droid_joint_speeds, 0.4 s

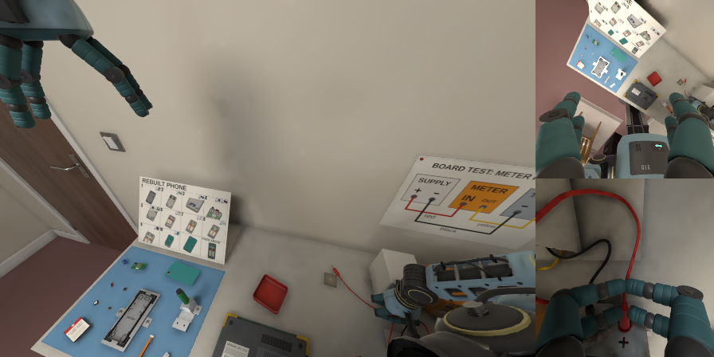R joints 24 101 -89 118 55 -34 -18, 180 -465 845, -5 -6 -100, 56 83 -8, 0, tips 19 -5 108, 19 6 108, -19 10 107, -19 -10 107. L joints 146 8 -123 45 -36 116 -57, 473 120 1464, 0 0 -100, 0 -100 0, 112, tips 19 66 131, 19 -66 131, -19 -66 131, -19 66 131. Torso joints 827. Base. Camera 135 -32 1541, 75 -27 -61, -34 -94 0

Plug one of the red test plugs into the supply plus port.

[0.01, -0.01, 0.02, -0.02, 0.05, -0.01, -0.05, 0.90, 0.000, -0.044, 0.016, 0.000, 0.054, 0.028, 0.000, 0.044, 0.025, 0.000, -0.046, 0.026, -0.01, -0.01, 0.00, -0.01, 0.00, 0.00, 0.00, 0.00, 0.000, 0.000, 0.000, 0.000, 0.000, 0.000, 0.000, 0.000, 0.000, 0.000, 0.000, 0.000, 0.000, -0.001, 0.000, -0.002]
